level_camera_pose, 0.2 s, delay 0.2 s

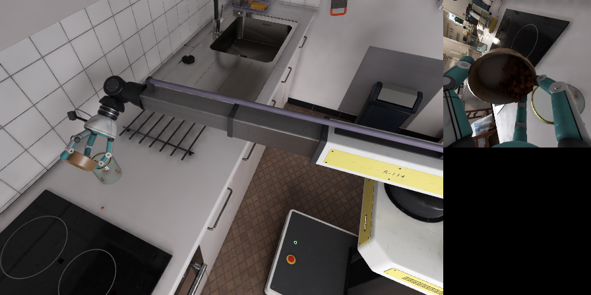R -421 599 424, -36 47 -80, 18 88 44, 78, tips 0 -82 142, 18 23 149, -17 23 149. Camera 1641, 0 78 62, 100 1 0
R395650356464547420518588544078t500500500i500500500m500500500

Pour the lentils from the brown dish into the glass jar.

R395649358463547420518588543063t500511503i497490498m503491498
